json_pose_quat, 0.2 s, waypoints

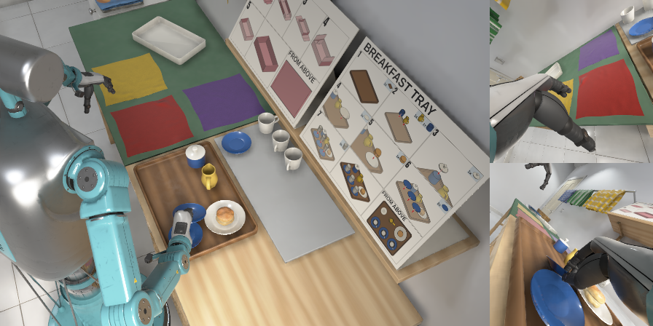R 270 -253 45, 52 28 -81, 72 38 59, 0, tips 15 39 124, 21 53 124, 4 54 125. L 413 219 201, 0 0 -100, -100 0 0, 96, tips 15 12 123, 21 -106 124, 4 -106 125. Base. Camera -337 -915 1392, 52 37 -77, 57 -82 -1
{"right": {"position": [0.270, -0.253, 0.045], "rotation": [0.159, 0.492, 0.814, 0.265], "gripper": 0.000, "thumb": [0.015, 0.039, 0.124], "index": [0.021, 0.053, 0.124], "middle": [0.004, 0.054, 0.125]}, "left": {"position": [0.413, 0.219, 0.201], "rotation": [0.000, 0.707, -0.707, 0.000], "gripper": 0.096, "thumb": [0.015, 0.012, 0.123], "index": [0.021, -0.106, 0.124], "middle": [0.004, -0.106, 0.125]}, "base": [0.000, 0.000, 0.000]}

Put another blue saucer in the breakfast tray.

{"right": {"position": [0.270, -0.250, 0.049], "rotation": [0.160, 0.492, 0.813, 0.268], "gripper": 0.001, "thumb": [0.017, 0.058, 0.116], "index": [0.020, 0.043, 0.120], "middle": [0.004, 0.047, 0.122]}}
